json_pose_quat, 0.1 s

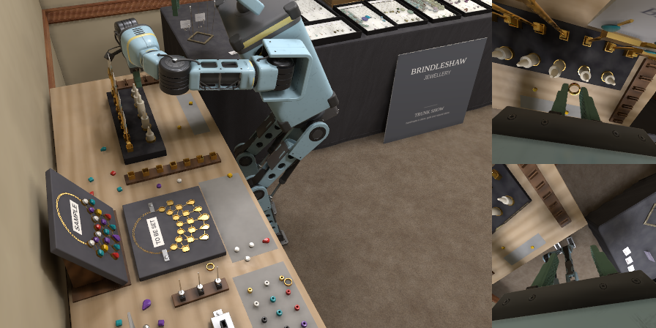R 346 -313 297, 1 0 -100, -18 -98 0, 61. L 530 -11 158, -1 0 -100, 17 -99 0, 22. Base. Camera 432 1420 1033, -16 -71 -68, -98 21 2
{"right": {"position": [0.346, -0.313, 0.297], "rotation": [0.001, -0.996, 0.091, -0.005], "gripper": 0.061}, "left": {"position": [0.530, -0.011, 0.158], "rotation": [0.000, 0.997, 0.083, -0.007], "gripper": 0.022}, "base": [0.000, 0.000, 0.000]}

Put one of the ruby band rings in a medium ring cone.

{"left": {"position": [0.543, -0.032, 0.143], "rotation": [0.004, 0.997, 0.083, -0.008], "gripper": 0.000}}
